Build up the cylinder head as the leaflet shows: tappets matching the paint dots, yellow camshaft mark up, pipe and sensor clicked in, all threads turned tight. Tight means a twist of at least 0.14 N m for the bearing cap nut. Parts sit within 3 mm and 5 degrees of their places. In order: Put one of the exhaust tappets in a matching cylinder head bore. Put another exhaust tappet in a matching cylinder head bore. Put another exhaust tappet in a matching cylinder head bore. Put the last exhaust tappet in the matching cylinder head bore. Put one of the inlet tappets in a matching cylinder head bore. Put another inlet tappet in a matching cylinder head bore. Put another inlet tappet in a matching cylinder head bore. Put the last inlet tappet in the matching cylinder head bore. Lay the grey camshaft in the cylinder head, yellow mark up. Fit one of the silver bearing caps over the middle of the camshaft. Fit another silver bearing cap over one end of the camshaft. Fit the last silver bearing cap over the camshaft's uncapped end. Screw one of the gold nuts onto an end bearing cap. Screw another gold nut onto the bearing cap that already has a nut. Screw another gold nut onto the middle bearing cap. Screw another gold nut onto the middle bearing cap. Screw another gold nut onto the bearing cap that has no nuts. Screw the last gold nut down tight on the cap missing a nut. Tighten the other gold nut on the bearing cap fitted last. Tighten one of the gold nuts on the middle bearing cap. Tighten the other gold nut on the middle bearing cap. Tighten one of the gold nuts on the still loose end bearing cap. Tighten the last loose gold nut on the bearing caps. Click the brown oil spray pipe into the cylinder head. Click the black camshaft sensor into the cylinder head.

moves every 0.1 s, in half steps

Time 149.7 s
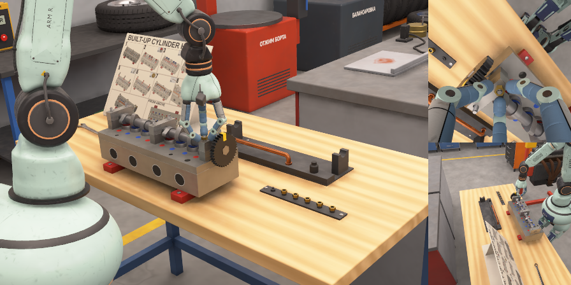C522 R489623563500600500411500546020t500482647i516509646m485509647e428500544

hold
Rt500505500i496498500m505497500
hold
Rt500505500i496498500
Rt500501500i499499500m502499499
Rt500504498i496497498m505497497
hold
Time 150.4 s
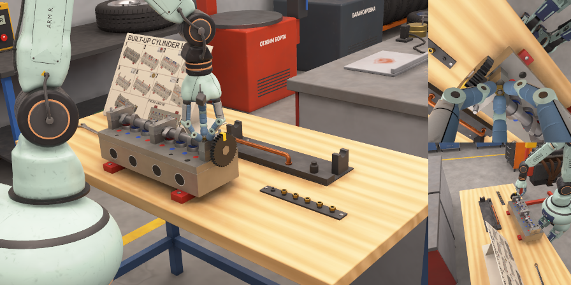C522 R489623563500600500411500546010t500487647i512507647m489506646e428500544

R500500500500508500500t500504498i495497498m505497498
R500500500500550500500
R500500500500592500500
R500500500500610500500
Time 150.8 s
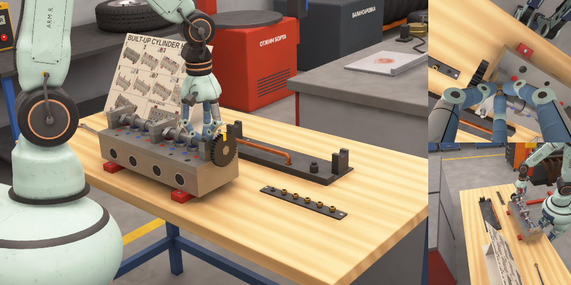C522 R489623563500600500434500575009t500487646i512506646m490506647e428500544

R500500500501616502500
R500500500501616502500
R498500501500618500500
R498500501500618500500
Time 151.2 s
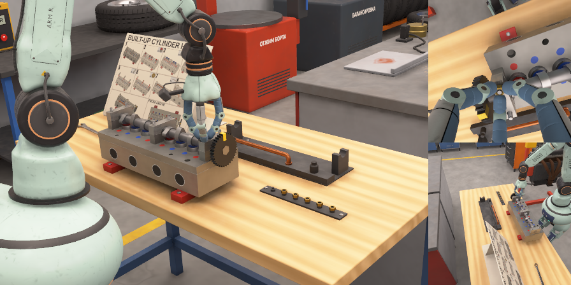C522 R489623563500600500517500599009t500487646i511506646m490506647e428500544

R500500500500616500500
R500500500500616500500
R498500501500614500500
R498500501503616501500
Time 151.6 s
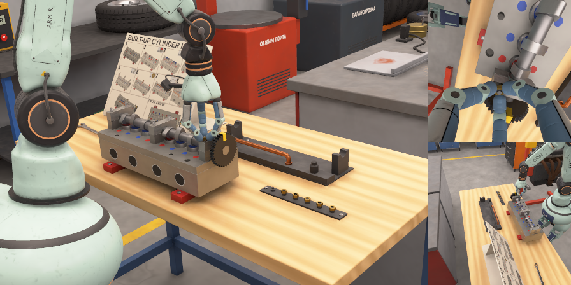C522 R489623563500600499587500549009t500487646i511506646m489506647e428500544

R500500500503616501500
R500500500500616500500
R500500500500616500500i496499498m505495497
R500500500500616500500
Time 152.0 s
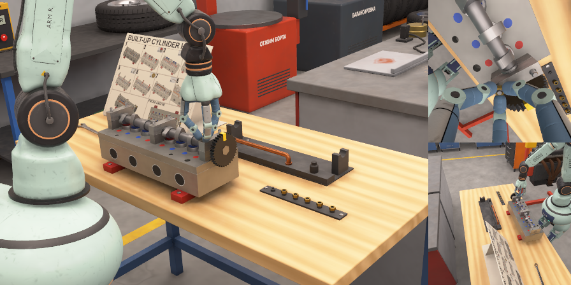C522 R489623563500600500593500464009t500487646i511506646m489506647e428500544

R500500500500616500500
R501500502500616500500
R501500502500616500500
R500500500500616500500
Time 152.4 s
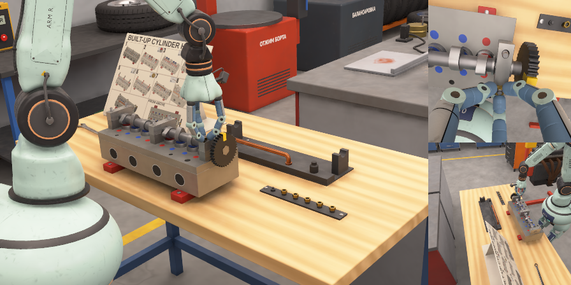C522 R489623563500600500530500405009t500487646i511507646m489506647e428500544

R500500500502614499500
R500500500502618499500
R500500500500616500500
R501500502500616500500
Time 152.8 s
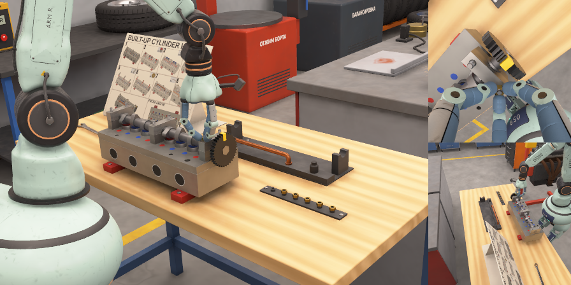C522 R489623563500600500446500416009t500487646i511507646m489506647e428500543

R501500502500610500500
R500498500500568500500
R500500500500522500500
R500500500
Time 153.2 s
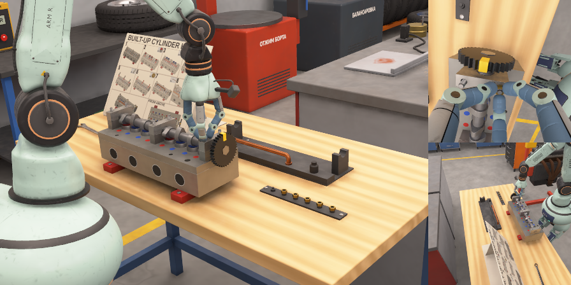C522 R489623563500600500411500454009t500488646i511507646m489506647e428500543

hold
Rt500502499i497498498m504498498
Rt500501500i499499500m501499500
Rt500499500i501501500m499501500
Rt500497500i503502500m497501500
Rt500496500i504502500m496502500
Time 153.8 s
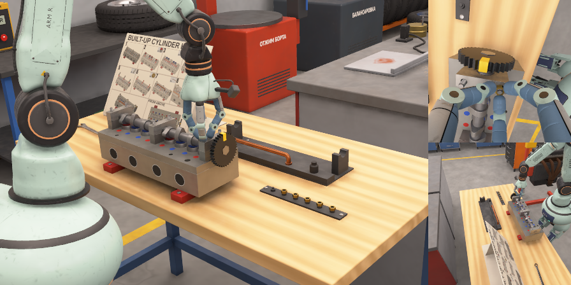C522 R489623563500600500411500454013t500485646i513508646m487507647e428500543

hold
Rm497502500
Rt500499500
R500500500500492500500
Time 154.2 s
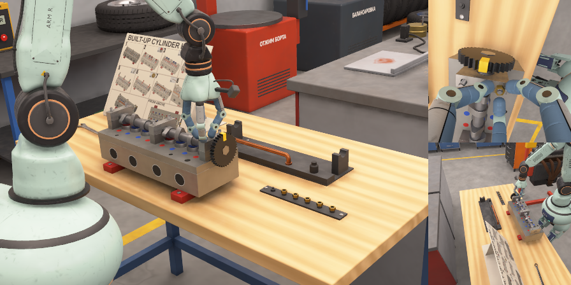C522 R489623563500600500412500453019t500483646i515509647m484509647e428500543

R500500500500452500500t500499500
R500500500500408500500
R500500500500386500500
R500500500500384500500
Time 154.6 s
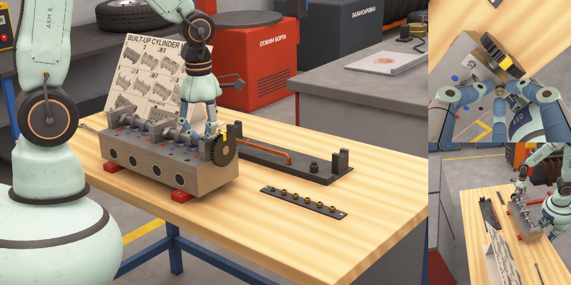C522 R489623563500600500462500408020t500482646i515509647m484509647e428500543

R500500500500384500500
R500500500500384500500
R500500500500384500500
R500500500500382500500
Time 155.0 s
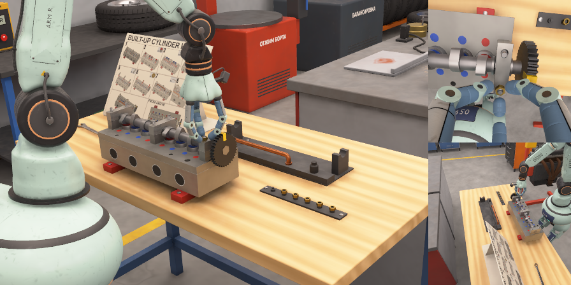C522 R489623563500600500547500412020t500482646i515509646m484509647e428500543

R500502500500382500500
R500500500500382500500
R500500500500384500500
R500500500500384500500
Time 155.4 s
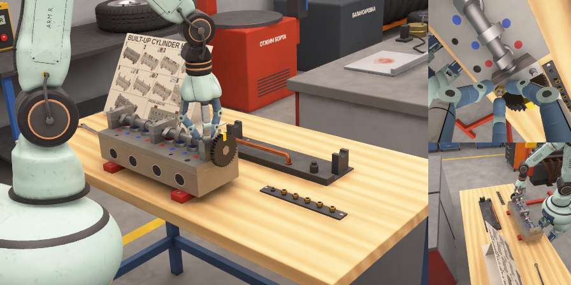C522 R489623563500600500598500482020t500482646i515509646m484509647e428500544

R500500500500384500500
R502500499500384500500
R502500499500386500500
R500500500500382500500
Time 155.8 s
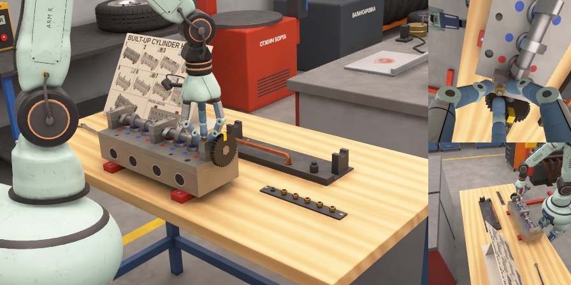C522 R489622563500600500576500564019t500482646i515509646m485507646e428500544

R501500502499382498500m500502500
R501502502500382500500
R500500500500384500500
R500500500500384500500
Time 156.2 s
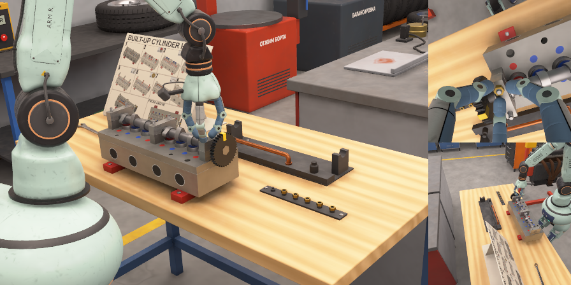C522 R489623563500600500497500600020t500482646i515509646m485509646e428500544

R500500500500384500500
R500500500500384500500
R500500500499384498500
R500500500499394498500
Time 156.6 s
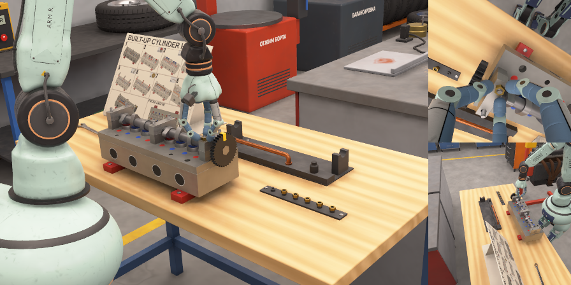C522 R489623563500600500421500562020t500482646i515509646m485509646e428500544

R500500500500432500500
R500500500500476500500
hold
hold
Rt500505500i496497500m504497500
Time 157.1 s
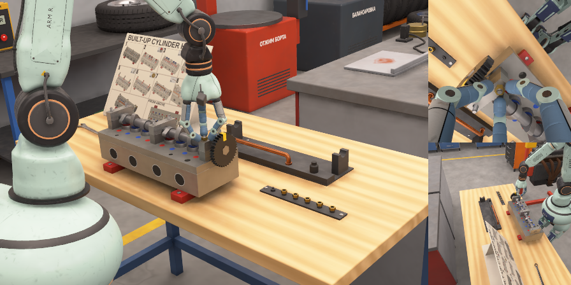C522 R489623563500600500411500545020t500482646i515509646m485509646e428500544

hold
Rt500505500i496497500m504497500
Rt500505500i496498500m504498500
Rt500499500i499500500m504498500
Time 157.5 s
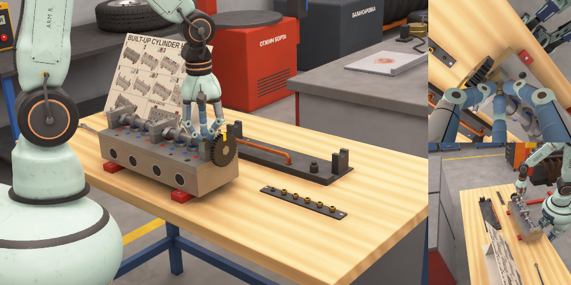C522 R489622563500600500411500545010t500487647i512507647m489506647e428500544

Rt500501499i499499499m501500499
Rt500506497i493496496m505497496
Rt500510496i489493494m509495494
R500502500500526500500m509495495
R500502500500574500500
